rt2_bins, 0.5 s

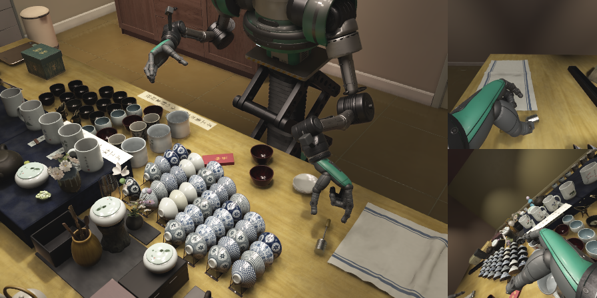R 437 -149 247, 31 92 -24, 93 -34 -11, 96, tips 15 -12 123, 21 106 124, 4 106 125, -13 107 122, -28 104 102. L 509 538 108, 56 21 -80, 36 -93 1, 39, tips 15 -10 124, 15 -84 125, 6 -44 75, -10 -40 66, -21 -39 59. Camera 1222 896 920, -55 -56 -62, -70 72 -3

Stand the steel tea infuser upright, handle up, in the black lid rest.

0 128 124 128 128 128 128 0 128 128 128 128 128 128 128 128 128 128 128 128 128 128 128 135 130 98 127 130 128 149 128 128 128 128 128 128 128 128 128 128 128 128 128 128 128
